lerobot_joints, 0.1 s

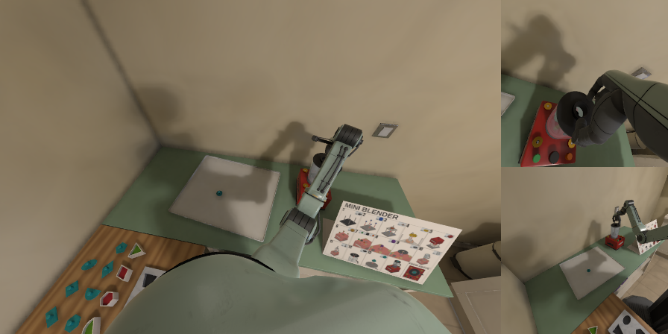R joints 65 42 87 4 -92 -4, 411 -627 303, 0 2 -100, 51 -86 -1, 30, tips 22 22 129, 22 90 130, 8 53 81, -13 50 72. Torso joints 766. Base. Head -29 49. Camera 98 -37 893, 57 -31 -76, -48 -88 0
{"j1.pos": 64.9, "j2.pos": 41.7, "j3.pos": 86.6, "j4.pos": 3.8, "j5.pos": -92.1, "j6.pos": -3.8, "grip.pos": 26, "thumb_x.pos": 21.9, "thumb_y.pos": 22.4, "thumb_z.pos": 129.0, "index_x.pos": 21.9, "index_y.pos": 90.1, "index_z.pos": 130.0, "middle_x.pos": 8.0, "middle_y.pos": 53.1, "middle_z.pos": 80.8, "ring_x.pos": -13.3, "ring_y.pos": 49.8, "ring_z.pos": 72.2, "t1.pos": 765.8, "forward.pos": 0.0, "left.pos": 0.0, "turn_left.pos": 0.0, "pan.pos": -28.6, "tilt.pos": 49.3}

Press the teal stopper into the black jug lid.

{"j1.pos": 64.9, "j2.pos": 41.7, "j3.pos": 86.6, "j4.pos": 3.8, "j5.pos": -92.1, "j6.pos": -3.9, "grip.pos": 26, "thumb_x.pos": 21.8, "thumb_y.pos": 22.5, "thumb_z.pos": 129.0, "index_x.pos": 21.5, "index_y.pos": 89.5, "index_z.pos": 130.1, "middle_x.pos": 8.0, "middle_y.pos": 53.1, "middle_z.pos": 87.8, "ring_x.pos": -13.3, "ring_y.pos": 48.8, "ring_z.pos": 78.2, "t1.pos": 765.8, "forward.pos": 0.0, "left.pos": 0.0, "turn_left.pos": 0.0, "pan.pos": -28.6, "tilt.pos": 49.3}
